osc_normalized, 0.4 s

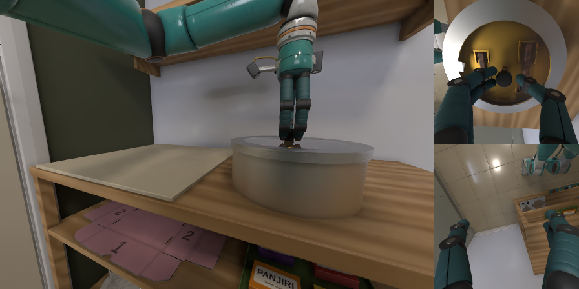R 247 -363 221, 0 1 -100, 0 100 1, 126, tips 0 -75 146, 12 74 147, -12 74 147. L 476 95 107, -1 -1 -100, 97 23 -1, 32, tips 0 24 144, 12 -24 146, -12 -25 146. Base. Head 34 9. Camera 169 52 122, 82 56 -15, 57 -83 0

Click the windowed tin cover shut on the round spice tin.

[0.000, 0.000, 0.000, 0.000, 0.000, 0.000, -1.00, 0.000, 0.000, 0.000, 0.000, 0.000, 0.000, 0.000, 0.000, 0.000, -0.136, 0.045, 0.147, 0.000, 0.000, 0.000, 0.26, 0.000, 0.039, 0.000, 0.000, -0.027, 0.001, 0.000, -0.025, 0.001, 0.000, 0.000, 0.000, 0.000, 0.000]
